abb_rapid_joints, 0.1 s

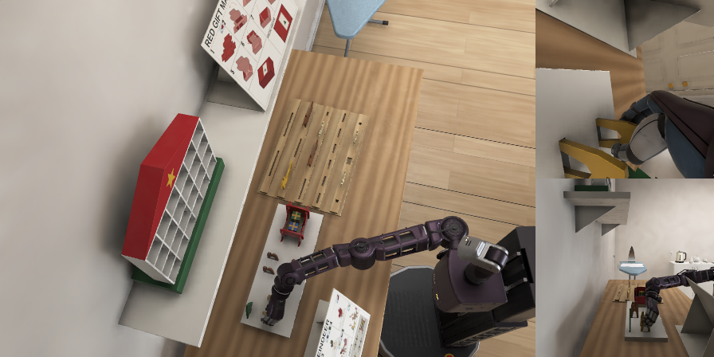R joints 86 -6 -73 14 107 -55 -99, 708 62 62, 55 5 -83, -10 99 0, 22, tips 9 22 104, 18 57 106, 3 57 105, -10 58 103, -23 59 92. Torso joints 549. Base. Camera 577 332 1794, 7 -42 -90, -100 1 -8
MoveAbsJ [85.9,-5.8,-72.8,14.4,107.3,-55.2,-99.3], vmax, fine, tool0;
g_MoveTo 21.9;
Set_thumb [9.5,22.1,104.2];
Set_index [17.9,56.5,105.8];
Set_middle [3.1,56.7,105.1];
Set_ring [-10.5,58.0,102.6];
Set_little [-23.3,59.2,91.5];
Set_torso [549.1];
Set_base [0.0,0.0,0.0];

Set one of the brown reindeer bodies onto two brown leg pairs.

MoveAbsJ [86.9,-5.8,-72.7,14.7,107.0,-56.1,-98.4], vmax, fine, tool0;
g_MoveTo 22.9;
Set_thumb [12.5,21.1,104.2];
Set_index [17.8,56.6,105.8];
Set_middle [3.1,56.8,105.0];
Set_ring [-10.4,58.5,102.6];
Set_little [-23.2,59.8,91.8];
